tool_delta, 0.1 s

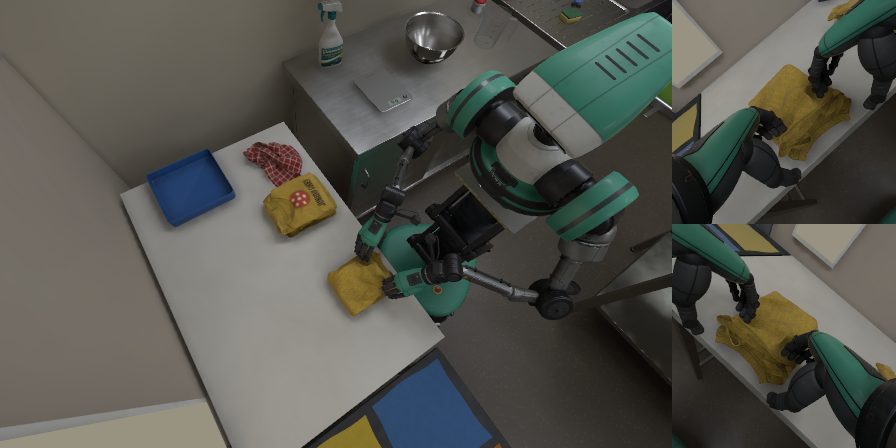R 184 1058 410, 9 99 -13, -65 -4 -76, 63, tips 15 8 124, 21 86 126, 4 86 125, -12 86 121, -28 90 109. L 256 1060 301, -8 99 14, 95 3 30, 63, tips 15 -8 124, 21 -86 125, 4 -86 125, -12 -87 121, -27 -88 109. Base. Camera 1916, 5 90 43, 100 -5 0

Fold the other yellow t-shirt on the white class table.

R500501503501499500501t500499501m500500499r500501501l500500500 L500499502499499500501t500500500i500499500m500500500l499500500
